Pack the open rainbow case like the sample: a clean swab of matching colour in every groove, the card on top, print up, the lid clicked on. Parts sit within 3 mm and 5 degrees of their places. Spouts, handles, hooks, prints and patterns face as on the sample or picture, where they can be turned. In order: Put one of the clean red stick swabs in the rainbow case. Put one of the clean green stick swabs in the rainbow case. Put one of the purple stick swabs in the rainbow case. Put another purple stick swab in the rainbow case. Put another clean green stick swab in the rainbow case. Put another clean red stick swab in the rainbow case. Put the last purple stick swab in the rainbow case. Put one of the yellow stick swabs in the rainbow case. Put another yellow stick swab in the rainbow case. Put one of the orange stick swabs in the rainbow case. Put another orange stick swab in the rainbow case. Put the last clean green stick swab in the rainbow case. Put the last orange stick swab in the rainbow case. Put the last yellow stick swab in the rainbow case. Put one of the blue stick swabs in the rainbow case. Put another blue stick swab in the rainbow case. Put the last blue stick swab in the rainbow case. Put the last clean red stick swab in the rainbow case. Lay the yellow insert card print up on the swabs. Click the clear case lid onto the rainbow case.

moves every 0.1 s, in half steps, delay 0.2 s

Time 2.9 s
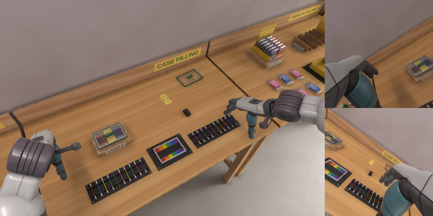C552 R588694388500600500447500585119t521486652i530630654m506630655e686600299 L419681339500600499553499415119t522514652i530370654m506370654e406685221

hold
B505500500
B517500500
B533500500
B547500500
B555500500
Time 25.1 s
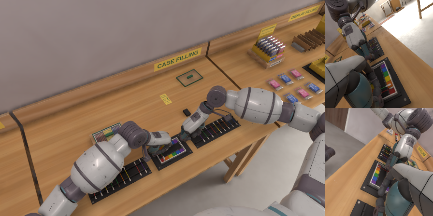C552 R546741399501600498410500456000t524544633i527572635m509555593e667679370 L510743379501600498418500443000t524450633i528434635m509446584e408710286

R538506521 L531506522
R518504509 L516504511t500497498i500503498m500500501
hold
hold
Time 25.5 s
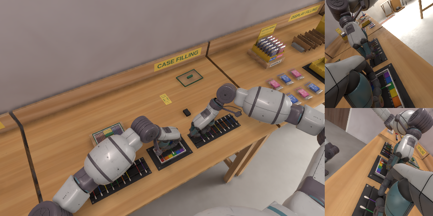C552 R557742404501600498410500456000t524544633i527572635m509555593e674680365 L519745385501600498418500443000t524450633i528434635m509445581e416711295

Lm500500502
R500502500 L500502500
R500514500 L501508498498500499500
R499526502 L501514498496500499500
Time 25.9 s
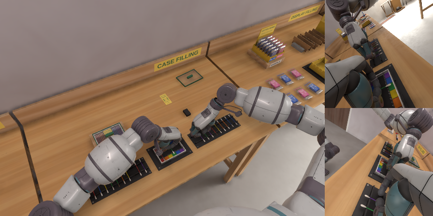C552 R557742404501600498410500456000t524544633i527572635m509555593e674680365 L519745385501600499418500443000t524450633i528434635m509445583e417711296

R499526502 L501518498497500497500
R500518500t500502500i500498500 L498516499497500497500e501504496
Rt500505500i500495500 L498512499
R500502500502500501500 L500506500t500498499i500502499
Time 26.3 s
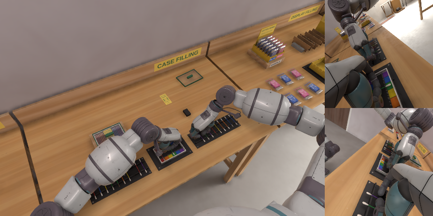C552 R557747404501600498410500456000t524544633i527572635m509555593e673681366 L519748385503600497418500443000t524450633i528434635m509445584e417713295

R500502500t500504500i501495500 L500506500t500499500i500501500
Rt500504500 Lt500501500i500499500
Rt500499500i500499500
Rt500502499i500497498m500500498 Lt500502500i500499500
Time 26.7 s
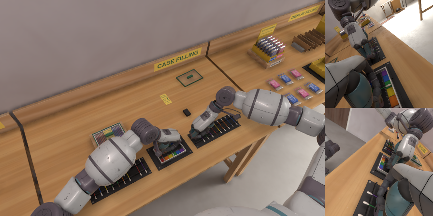C552 R557747404501600498410500456000t524549633i528567636m509555593e673681365 L519749385503600496418500443000t524450633i528434636m509445584e417713295

Rm500499496 Lt500504500i499496500m500500502
Rt501503498i501497498 Lt500505500i499494500m500502504
Rt501502499m500500496 Lm500501506
Rm500500496 Lm500500506
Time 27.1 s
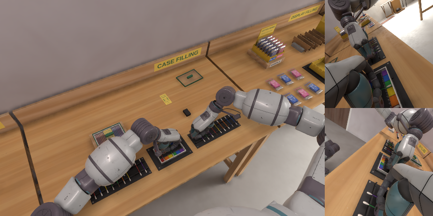C552 R557747404501600498410500456000t524550633i528565635m509554590e673681365 L519749385503600496418500443000t524453633i527431635m509445585e417713295

Lm500500503
R500498500m500500497 L500498500m500500502
R500488500 L500488500m500500502
R498478499 L499478498
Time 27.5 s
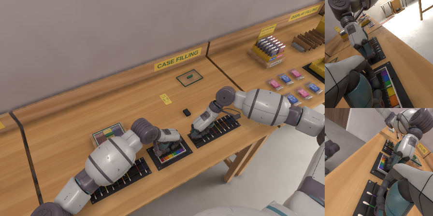C552 R557747404501600498410500456000t524550633i528565635m509554586e673681365 L519749385503600496418500443000t524456633i527427635m509446591e417713295

R489476495 L488474490
R476480489 L474478482
R458484479 L451484467
R443488473 L434488456502500501500e452490442
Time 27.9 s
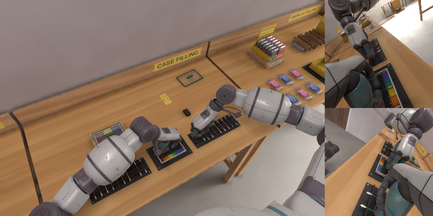C552 R555743404501600498410500456000t524550633i528565635m509554584e673680366 L517745384503600496418500443000t524456633i527427635m509446593e416712294

R432494468e464494529 L418494447e443490425
R428498467e459492532 L415498442501500502500
R431502465 L417502442
R436504469 L425504449
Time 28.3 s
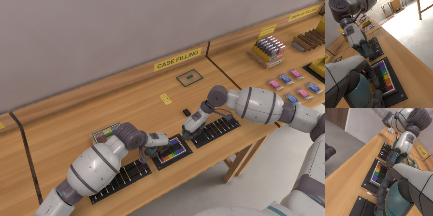C552 R543741398501600498410501456000t524550633i528565635m509554584e668680370 L503743374502600498418500443000t524456633i527427635m509446593e407710283

R452506478 L444508463500500500500
R469508485 L464508475
R486506492 L483506487
hold
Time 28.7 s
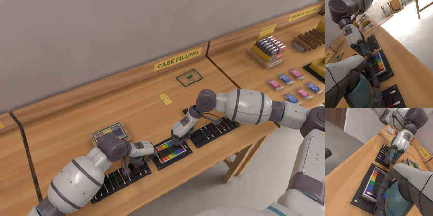C552 R531742392502600499410501456000t524550633i528565635m509554584e660680376 L489744365502600499418501443000t524456633i527427635m509446593e398710267

hold
hold
R499506502 L500514500
R499510502502504501500 L500526500
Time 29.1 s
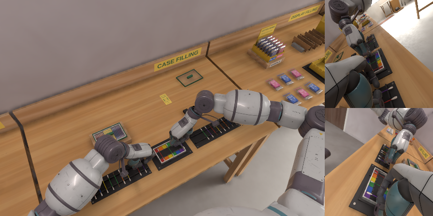C552 R530743392501600498410500456000t524550633i528565635m509554584e659680377 L488744364501600498418500443000t524456633i527427635m509446593e397711264

R499514502 L500528500
R500512500502504501500 L500518500t500498500i500502500
R500510500 L500508500t500495500i500505500
R500506500500502500500i500498499
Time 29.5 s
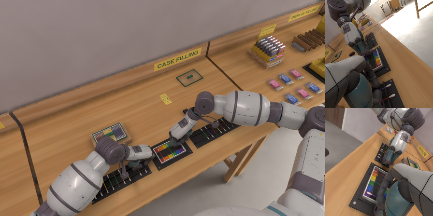C552 R530745392501600499410501457000t524550633i528565635m509554584e659681377 L488749364501600498418500443000t524456633i527427635m509446593e397713264

Rt500501500i500499500 Lt500497501i501505500
Rt500499500i500501500 Lt500497501
Lt500501500i500501499m500500499
Rt500498500i500502500 Lt500499498i500502498m500500497
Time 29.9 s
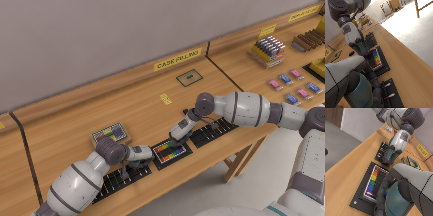C552 R530746392501600499409501459000t524550633i528565635m509554584e659681376 L488749364501600498418500443000t524451633i528433636m509446593e398713263

Rt500496500i499504500m500500503 Lm500501496
Rt500496500i499506500m500500505 Lt501497499i501503499m500500496
Rm500500506 Lm500500496
Rm500500505 Lm500500497
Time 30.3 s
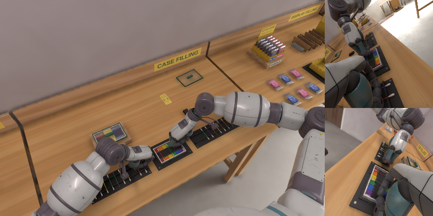C552 R530746392501600499409501459000t524547633i528569635m509554586e659681376 L488749364501600498418500443000t524451632i528434635m509446590e398713263

Li500502499m500500497
Rm500500502 L500500500m500499498
R502490501 L500490500
R502478501 L501480502
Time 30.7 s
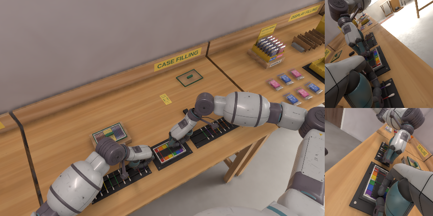C552 R530746392501600499409501459000t524545633i527572635m509554592e659681376 L488749364501600498418500443000t524450632i528434635m509446585e398713263

R509476505e507488496 L512476508e503482518
R520484510e513490491 L528480517t500497499i500503499m500500498
R538490519e526494483 L549486531
R555494526498498499500e534498477 L566490544t501496498i501504498m500500497
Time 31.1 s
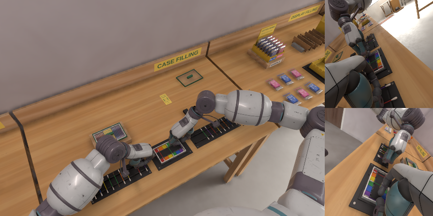C552 R531742393501600500409501459000t524545633i527572635m509554592e660680376 L489745365501600498418500443000t524450632i528434635m509445585e398711265

R564496531 L580492553t501495498i501505498m500499497
R568498532500496500500 L588496557
R570500533 L588500557t500497499i500503499m500499498
R570502533498498499500 L588500557m500500501e556496579
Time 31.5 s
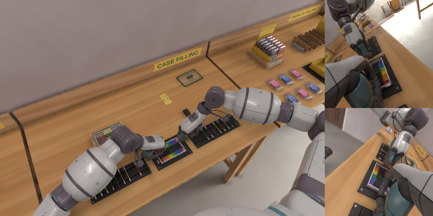C552 R543741398501600499409500458000t524545633i527572635m509554592e666679372 L504743374501600498418500443000t524450633i528435635m509445581e404710278

R566502530498498499500 L582502553e556494573
R560504530 L575504549t501496498i501504498m500501502e554498564
R544506521 L556508537e543502546
R529506515 L536506525t501494497i501505497m500500499
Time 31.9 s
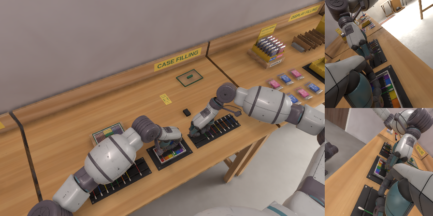C552 R557741404500600498410500456000t524545633i527572635m509554592e673680365 L521744386501600497418499443000t524450633i528435636m509444581e416710296

R513504506501498498500 L518504511
Lt501495498i501504498m500499498
Lt501496498i501503498m500500501
R500500500
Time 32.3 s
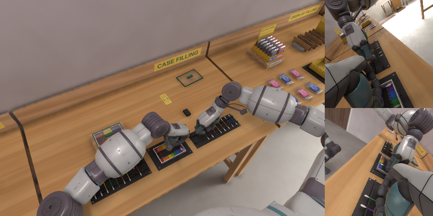C552 R562742407501600498411500455000t524545633i527572635m509554592e676680363 L528745390501600498418500443000t524450633i528435636m509445581e423710303

R500502500
R502514501 L500506500
R502526501 L499510502
R500528500 L498514501500498500500t500495497i500505497
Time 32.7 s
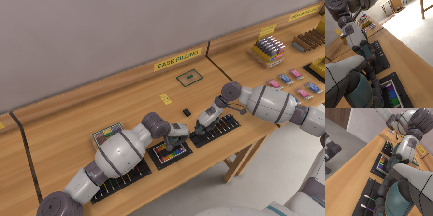C552 R562742407501600499411500455000t524545633i527572635m509554592e676680363 L528745390501600498418500443000t524450633i528435636m509445582e423710303

R500518500t500501500i500499500 L499512502t501494497m500500499
R500508500t500504500i500496500 L500508500
L500504500t501496498i501504498m500500498
Rt500504500i500496500 Lt500499499i500501499m500499500
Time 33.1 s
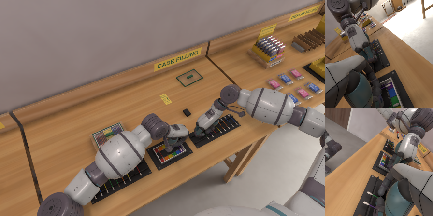C552 R562747407501600498411500455000t524545633i527572635m509554592e676681363 L528747390501600498419500442000t524450633i528435636m509445581e423712302

Rt500503500i500496500 L500502500t500501500i500499500m500500501
Rt500503500
Rt500501499i500498499 Lt500502500i500499500
Rt500501499i500498499m500500497 Lt500503500i499496500m500501503
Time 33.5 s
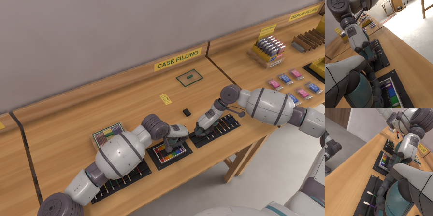C552 R562747407501600499411500455000t524550633i527567636m509554592e676681363 L528748390501600498418500442000t524450633i528434635m509444581e423712302

Rt501502499i501497499m500500496 Lt500505500i499494500m500501507
Rt501503499i501497499m500500496 Lm500500504
Rm500500496 Lm500500503
Rm500500496 Lm500500503
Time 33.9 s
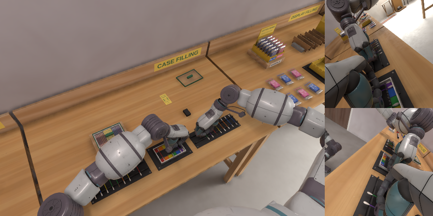C552 R562747407501600499411500455000t524550633i528566635m509554589e676681363 L528748390501600498418500442000t524454633i527429636m509446586e423712302

R500498500
R500488500m500501498 L500490500m500500503
R498478499 L499478498m500500503
R489476495 L490478491
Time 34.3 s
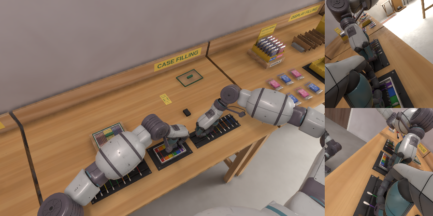C552 R562747407501600499411500455000t524550633i528566635m509554585e676681363 L528748390501600498418500442000t524456633i527428636m509446590e423712302

R478482489 L476486483m500500502
R460486480e483492516 L454492472
R444488471e477492520 L436492463
R431492465e469496526 L424494453
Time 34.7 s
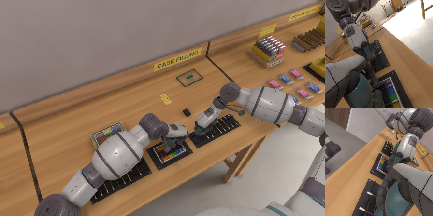C552 R560742406501600499410500455000t524550633i528566635m509555584e675681364 L525744388501600498418500442000t524456633i527428636m509446592e421711301

R427496464e464496531 L420498447
R428500462 L418500447
R428500462 L418502447e449496425
R427500464 L419498449e452488421
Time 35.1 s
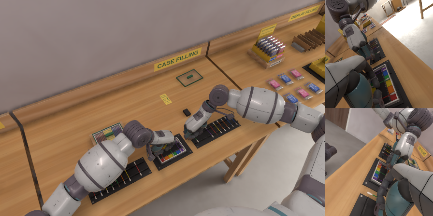C552 R545741399501600499411501455000t524550633i528566635m509555584e669679369 L509743378501600499419500442000t524456633i527428636m509446593e410710288

R429502465 L420502447498502499500e458492423
R432504463 L423504450
R439504467 L429504456
R453506476 L447506466
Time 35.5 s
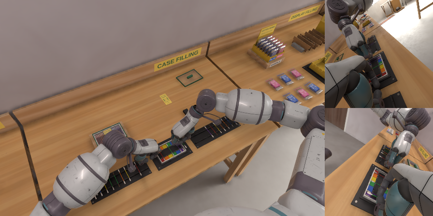C552 R531741391502600498411501455000t524550633i528566635m509555584e660679376 L492743367502600499418500443000t524456633i527428636m509446593e400710271

R469506485 L465506477499500502500
R486504492 L484504491
hold
hold
